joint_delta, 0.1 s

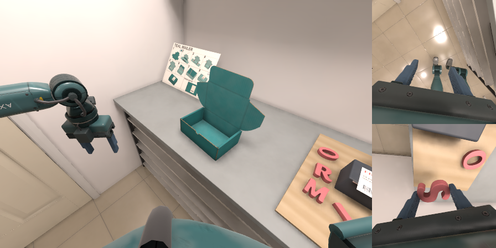R joints 105 92 -111 51 -85 70 -7, 319 -779 969, 22 -14 -97, 57 82 1, 66. L joints 101 48 -104 106 -84 83 -129, 447 209 991, -1 0 -100, -10 -100 0, 70. Torso joints 423. Base. Head -9 41. Camera 113 -13 1359, 74 -11 -66, -15 -99 0

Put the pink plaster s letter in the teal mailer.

R506545524601456513542491 L500502500502500500500500 B500500500
